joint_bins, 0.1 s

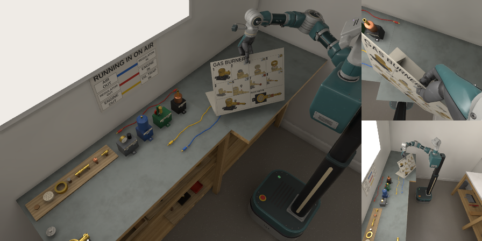R joints 99 29 -83 86 -82 99 -96, 524 -16 309, -54 30 -79, 73 -30 -62, 0, tips 16 40 124, 21 52 125, 6 51 125, -13 49 121, -27 48 109. Torso joints 761. Base. Camera -47 1060 1227, 45 -45 -77, -73 -69 -3

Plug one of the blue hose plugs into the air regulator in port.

127 138 129 127 128 129 125 0 128 128 128 128 128 128 128 128 128 128 128 128 128 128 128 128 128 128 128
